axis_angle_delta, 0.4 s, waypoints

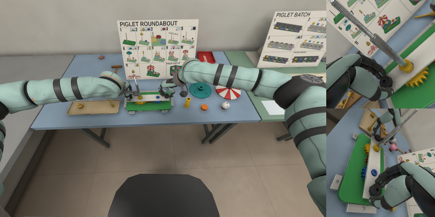R 550 -10 58, 0 -1 -100, 42 91 -1, 28, tips 11 19 104, 20 59 105, 5 60 105. L 540 180 59, 0 -2 -100, -99 -10 1, 29, tips 13 -18 104, 19 -60 106, 5 -60 105. Base. Head 1 46. Camera 170 2 517, 54 1 -84, 2 -100 0

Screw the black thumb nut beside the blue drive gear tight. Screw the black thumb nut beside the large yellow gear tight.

right position: 0.1 0.1 0.1; rotation: 0.04 0.02 1.00 27.0; gripper: 3.0; thumb: 0.1 -0.1 0.0; index: 0.0 0.0 0.0; middle: 0.0 0.1 0.0
left position: 0.0 -0.1 0.0; rotation: 0.04 -0.01 1.00 26.8; gripper: 3.0; thumb: -0.1 0.1 0.0; index: 0.0 0.0 0.0; middle: 0.0 0.0 0.0
base: 0.0 0.0 0.0
